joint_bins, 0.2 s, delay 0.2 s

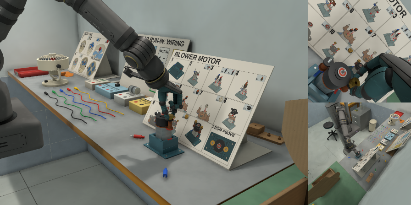R joints 38 31 1 103 54 25 -81, 496 -236 123, 0 0 -100, 100 -2 0, 6, tips 8 26 105, 17 52 106, 6 37 61. Torso joints 572. Base. Camera 2 -854 411, 55 78 -30, 81 -58 -1

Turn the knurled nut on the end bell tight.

128 128 128 128 128 128 128 13 126 118 130 126 137 130 128 128 128 128 128 128 128
